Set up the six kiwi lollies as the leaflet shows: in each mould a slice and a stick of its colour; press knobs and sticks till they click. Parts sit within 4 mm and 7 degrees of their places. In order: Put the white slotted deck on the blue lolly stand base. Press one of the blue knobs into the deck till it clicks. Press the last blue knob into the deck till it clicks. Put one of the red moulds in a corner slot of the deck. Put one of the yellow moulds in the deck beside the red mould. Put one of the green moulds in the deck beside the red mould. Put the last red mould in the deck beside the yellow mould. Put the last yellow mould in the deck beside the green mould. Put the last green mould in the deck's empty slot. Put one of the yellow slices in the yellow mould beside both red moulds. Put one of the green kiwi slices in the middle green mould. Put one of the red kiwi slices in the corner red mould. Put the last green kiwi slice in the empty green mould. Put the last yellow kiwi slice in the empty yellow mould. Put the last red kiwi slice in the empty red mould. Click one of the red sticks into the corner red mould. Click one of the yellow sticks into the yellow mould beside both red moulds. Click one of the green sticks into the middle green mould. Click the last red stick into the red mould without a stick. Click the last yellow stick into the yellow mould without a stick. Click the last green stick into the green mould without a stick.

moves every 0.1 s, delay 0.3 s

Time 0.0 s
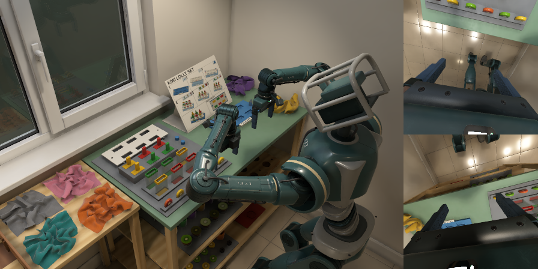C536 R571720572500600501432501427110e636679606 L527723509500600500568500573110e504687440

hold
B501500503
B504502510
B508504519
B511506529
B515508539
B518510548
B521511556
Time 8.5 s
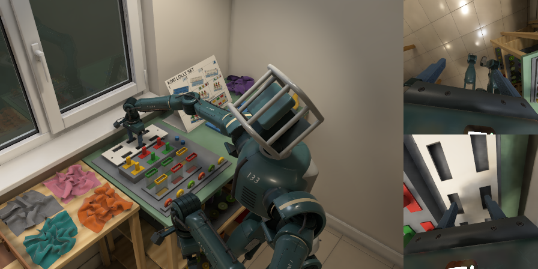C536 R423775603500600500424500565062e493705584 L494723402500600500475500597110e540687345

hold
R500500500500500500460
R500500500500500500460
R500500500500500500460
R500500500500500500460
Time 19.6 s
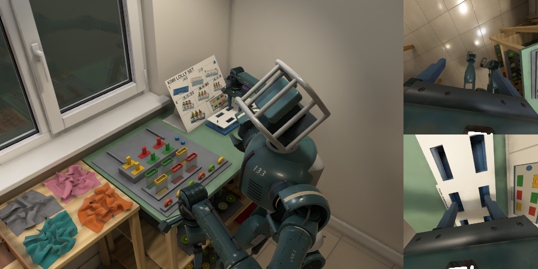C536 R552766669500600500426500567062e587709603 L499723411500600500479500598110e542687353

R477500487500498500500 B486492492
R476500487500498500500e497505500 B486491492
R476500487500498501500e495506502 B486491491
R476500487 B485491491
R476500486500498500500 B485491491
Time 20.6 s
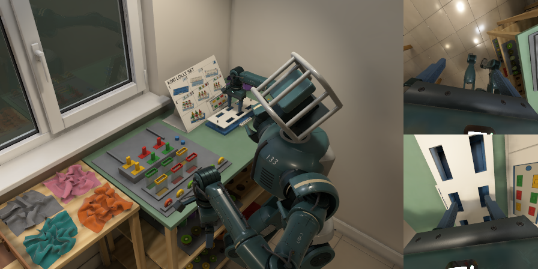C536 R551766669500600500426500567062e603709615 L508723428500600500485500599110e548687367

R479500488500499500500e493501503 B486492492
R479500489500498500500e491500504 B487492492
R480500489 B488492493
R481500489500499500500 B489493494
R482500490500499500500 B489494494
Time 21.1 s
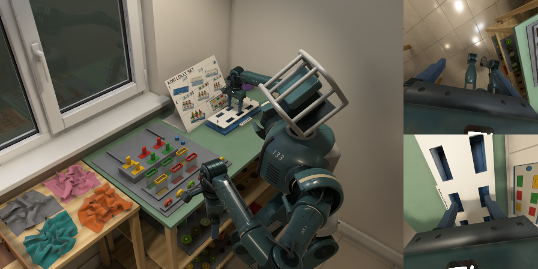C536 R551766669500600500426500567062e610709622 L513723436500600500488500599110e551687373

R484500491500499500500 B490494494
R485500492 B491494494
R487500493499499500500 B492495495
R489500493e494503502 B493496496
R490500494500499500500 B494496497
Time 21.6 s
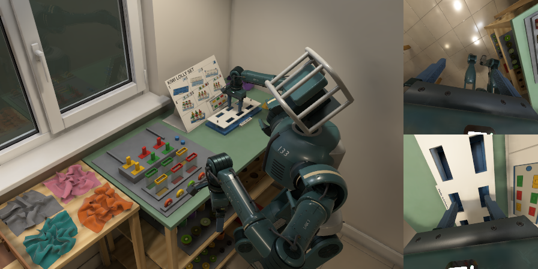C536 R551766669500600500426500567062e614709629 L517723442499600500490500600110e554687379

R491500495 B495497497
R493500497500499500500 B496497497
R495500497 B497498498
R497500498
hold
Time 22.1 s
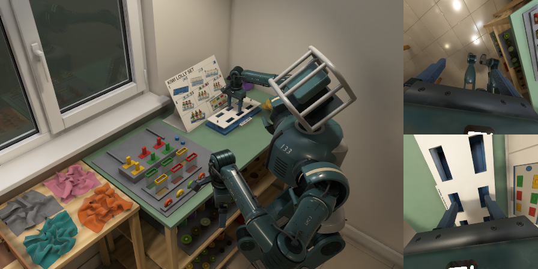C536 R551766669501600500426500567062e616709632 L519723446500600500492500600110e555687382

hold
hold
hold
R489499491500505500474
R477498480500509500500
R467497472500513500500
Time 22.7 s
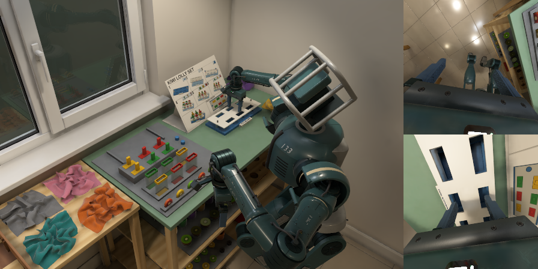C536 R551766669500600500426500567062e616709633 L519723446500600500492500600110e555687383

R463496467500516500500e477497507
R461496466500517500500e473498507
R462497467500516500500e472498506
R461499466500516500500
R461500466500516500500
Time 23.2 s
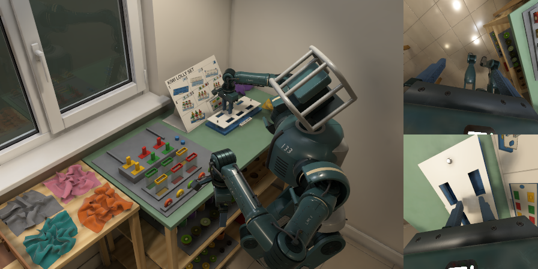C536 R538765658501600500439500579036e609707635 L519723446500600500492500600110e555687383

R462501467499515500500
R464501468499514501500
R464502468500515501500
R462503467500517500500
R461503466500517500500
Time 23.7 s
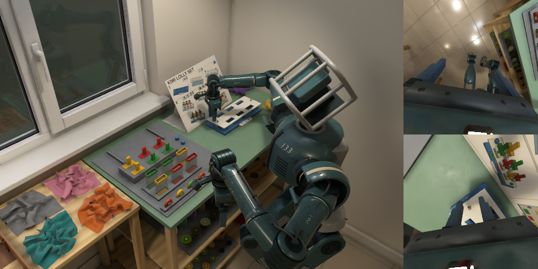C536 R518764640501600500465500594036e592704638 L519723446500600500492500600110e555687383

R460503466500517500500
R460503465500517500500
R461503466500517501500
R467503471500515501500
R473504477500513500500
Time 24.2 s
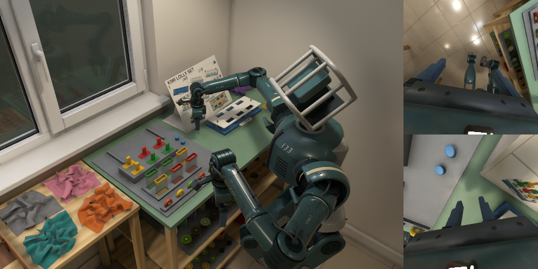C536 R497766622501600500494500600036e569699635 L519723446500600500492500600110e555687383

R483508485500508500500
R491511492e489498493
R497508498
hold
R500500500
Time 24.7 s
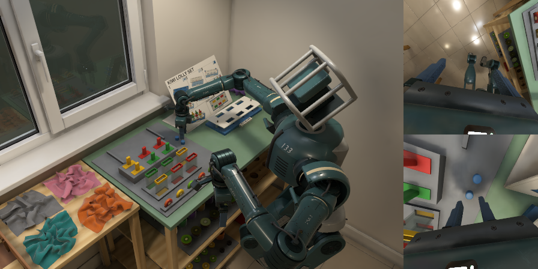C536 R481768608501600500519500598036e551698628 L519723446500600500492500600110e555687383

hold
hold
hold
R501510500
R502519501500499501500
R501519501
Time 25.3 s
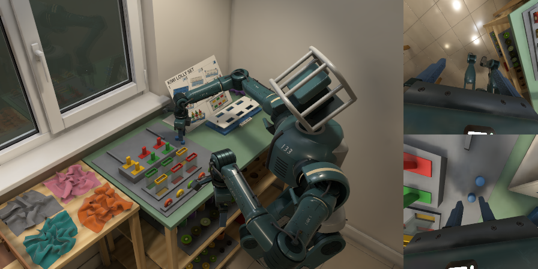C536 R481770608501600500519500598036e550698627 L519723446500600500492500600110e555687383

R500514501
R500508500
hold
hold
R500499500500500500464
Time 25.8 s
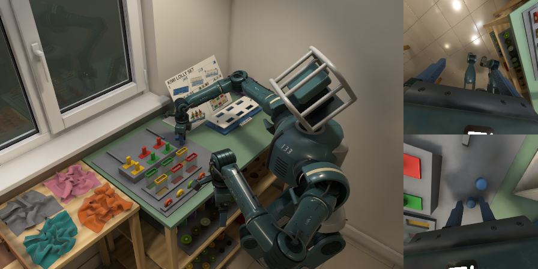C536 R481778608500600500518500598036e550700627 L519723446500600500492500600110e555687383

hold
R500500500
hold
hold
hold
hold
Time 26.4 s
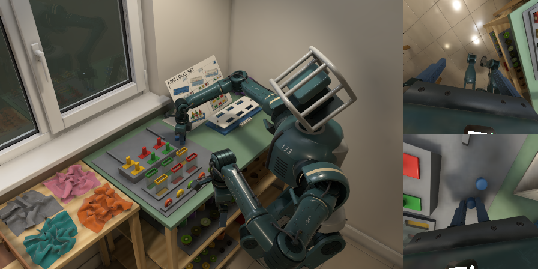C536 R481778608500600500518500598021e550700627 L519723446500600500492500600110e555687383

hold
R500489501
R501477501
R506472504
R514474510
R525481519500501499500
R534486526
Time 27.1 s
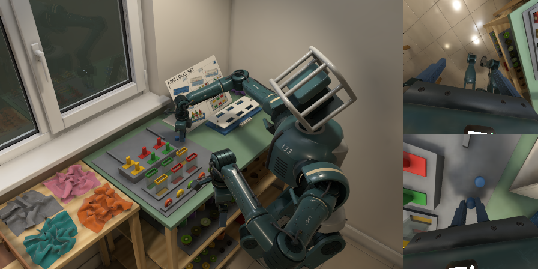C536 R481772608500600500518500598021e551699628 L519723446500600500492500600110e555687383

R539489529
R540489529500501500500
R540489529
R540489530
R540489529500501499500
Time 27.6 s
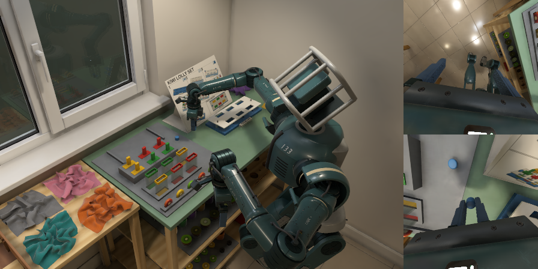C536 R498763620500600500519500598021e568699635 L519723446500600500492500600110e555687383

R539490529
R536491527
R531494523
R521502515500501500500
R510509507
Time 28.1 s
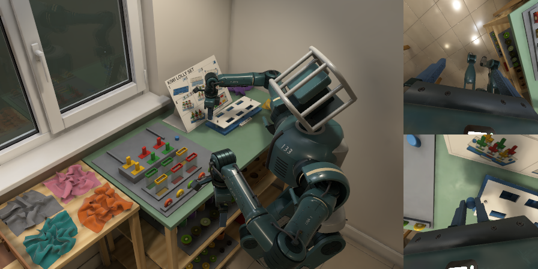C536 R519757636500600500521500598021e591704638 L519723446500600500492500600110e555687383

R503508503
hold
R500500500
hold
hold
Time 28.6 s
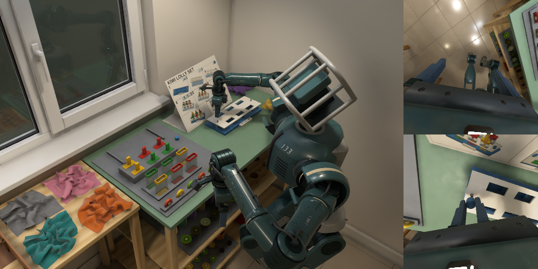C536 R526759642500600500522500598021e601706637 L519723446500600500492500600110e555687383

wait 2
R500501500
R500503502
R501505503e500505499
R501505501e499503500
R500505500
R501506500
R500505500
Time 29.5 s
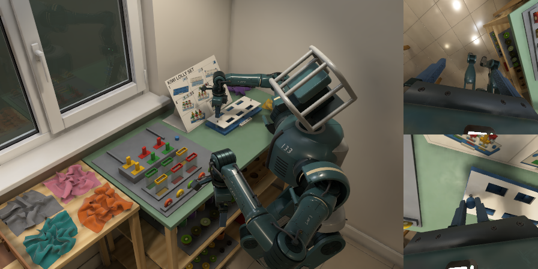C536 R526760642500600500522500598021e601707637 L519722446499600500492500600110e555687383

R500506500
R500506500
R500506500
R500506500
R500505500
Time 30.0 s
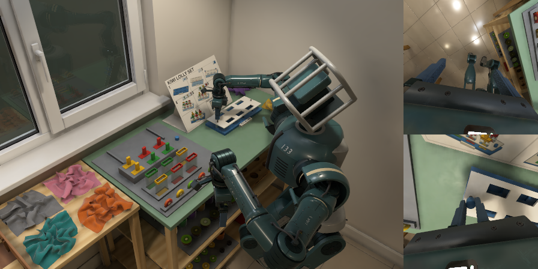C536 R526763642500600500522500598021e601707637 L519723446500600500492500600110e555687383

R500505500
R500505500
R500506500
R500506500
R500506500
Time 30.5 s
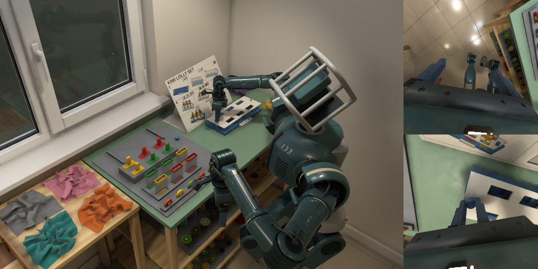C536 R527766642500600500522500598021e601707637 L519723446500600500492500600110e555687383

R500505500
R500507500
R500510500
R500511500
hold
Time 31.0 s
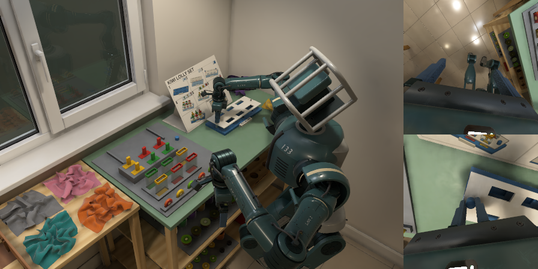C536 R527768642500600500522500598021e601706637 L519723446499600500492500600110e555687383

hold
hold
R500502500
R501497500499500499515
hold
R500497499
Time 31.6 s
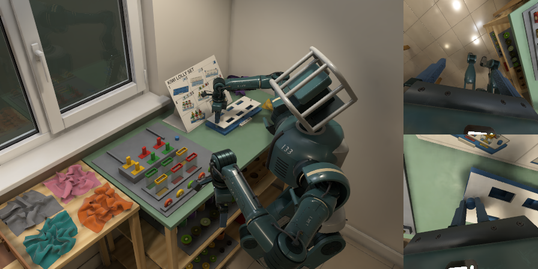C536 R526768642499600500522500598021e601706637 L520723446499600500492500600110e555687383

hold
hold
hold
hold
R499487500e501505499
R496476499e498503500
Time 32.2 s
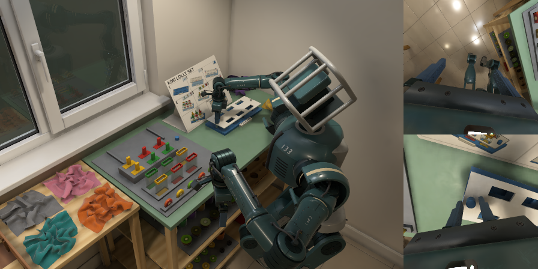C536 R527768642500600500522500598036e601706637 L519723446500600500492500600110e555687383

R485477493
R474485487500499499500
R461490482
R455495480500499500500
R453497478
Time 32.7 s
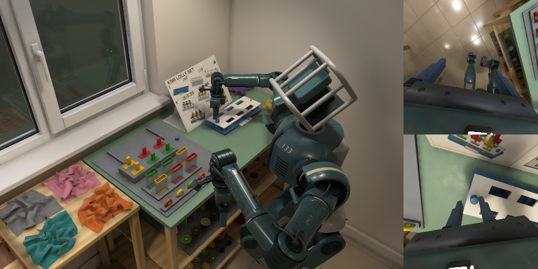C536 R522760640500600500522500598036e598706638 L519723446500600500492500600110e555687383

R452497478
R452497478500499501500
R452498478e452488486
R453503478e453489483
R455510480501499500500e456494480
